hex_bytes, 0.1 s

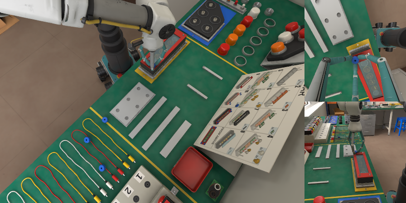R -3 622 410, 0 100 0, 3 0 100, 20, tips 0 -16 199, 15 7 199, -14 9 199. Base. Camera 1483, -1 93 36, 100 1 0

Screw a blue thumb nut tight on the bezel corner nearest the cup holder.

800800800800801A23F898007ED80681480D8077E7808806800800800
